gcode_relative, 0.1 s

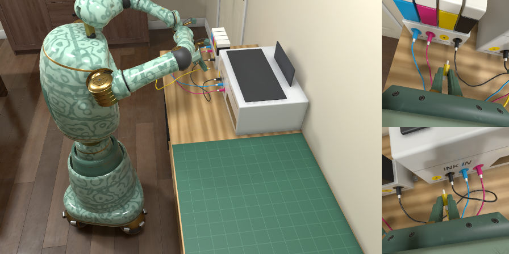R 615 -9 947, 48 -15 -87, -28 -96 1, 12. L 626 174 947, 48 -14 -87, -28 -96 0, 12. Base. Camera 0 -1330 1935, 27 67 -69, 93 -38 0

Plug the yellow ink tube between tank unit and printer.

T1 G91 G1 X0.0 Y0.0 Z0.0 A0.0 B0.0 C0.0 S0.1
T2 G91 G1 X0.0 Y0.0 Z0.0 A0.0 B0.0 C0.0 S0.0
M100 (base) 0.8 4.4 0.3
